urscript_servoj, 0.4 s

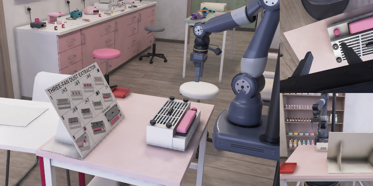R joints 18 -5 118 0 66 -19, 287 -73 217, 1 0 -100, -1 100 0, 70. Torso joints 505. Base. Camera -3 1469 718, 33 -87 -35, -93 -36 2
servoj([0.3177, -0.0809, 2.0565, 0.0042, 1.1604, -0.3333])
rq_move(92)
set_torso([0.505])
set_base([0.000, 0.000, 0.0000])

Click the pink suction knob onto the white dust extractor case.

servoj([0.4022, -0.0637, 2.0213, -0.0008, 1.1810, -0.4160])
